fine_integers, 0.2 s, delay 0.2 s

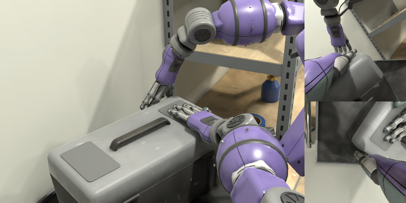R 370 -591 229, 52 -80 -30, 24 47 -85, 28, tips 55 104 75, 26 141 100, 6 153 102, -17 145 98. L 299 -374 120, 11 -44 -89, -23 86 -46, 30, tips 56 -104 75, 26 -144 96, 3 -154 101, -19 -145 97. Camera 577 410 695, -18 -86 -48, -97 24 -6
37049,-59128,22924,-1105,21388,-13589,2813,5516,10376,7472,2614,14113,10003,608,15266,10206,-1724,14493,9777,29927,-37362,12046,-3923,29756,-7173,3033,5624,-10362,7458,2595,-14423,9613,348,-15368,10137,-1868,-14507,9704

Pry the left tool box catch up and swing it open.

37385,-59753,22711,-1340,21370,-13719,3025,5523,10358,7503,2641,14391,9634,1010,15518,9854,-1717,14506,9763,30093,-37294,10322,-3884,29879,-6625,2665,5736,-10158,7758,2617,-14167,9914,451,-14462,11045,-1789,-13781,10403
